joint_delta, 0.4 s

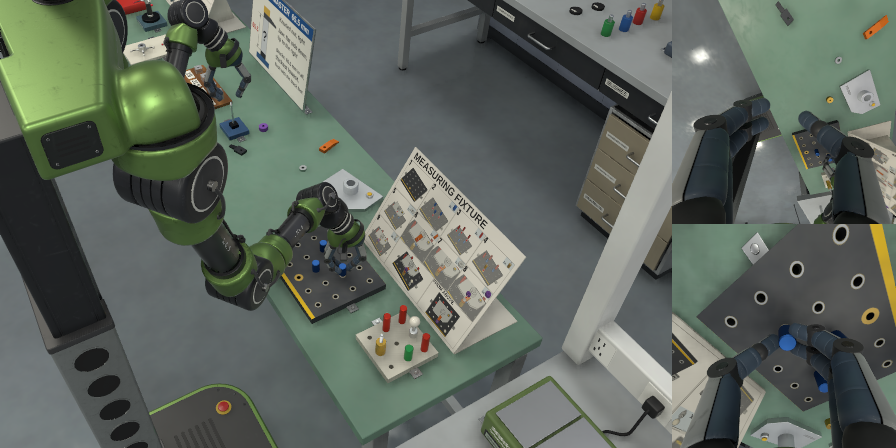R joints -35 12 69 -37 -68 -105, 500 5 57, -4 1 -100, -87 50 3, 9, tips 0 -12 145, 12 14 146, -12 13 146. L joints 44 9 121 39 -108 130, 421 460 330, 0 0 -100, 90 -43 0, 32, tips 0 25 146, 12 -24 147, -12 -24 146. Torso joints 792. Base. Camera -75 -942 1367, 35 60 -72, 86 -50 0

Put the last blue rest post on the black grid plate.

R500504480496513511491t500511496i500489495m500491497 L500500500500500500501t500500500i500500500m500500500 B500500500
